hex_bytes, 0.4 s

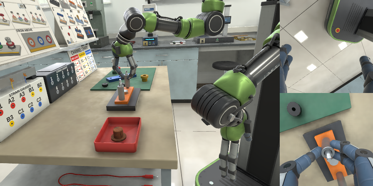R -73 222 806, 7 100 -1, 93 -7 -36, 13, tips 0 -15 144, 12 15 147, -12 15 146. L 263 373 445, 29 95 10, 68 -28 68, 126, tips 0 75 145, 12 -74 147, -12 -74 147. Base. Camera 1114, -2 36 93, 100 5 0

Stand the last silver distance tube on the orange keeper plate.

8007F6826800800800FFF80078782F80087982F800863827800800800800800800000800800800800800800800800800800800800
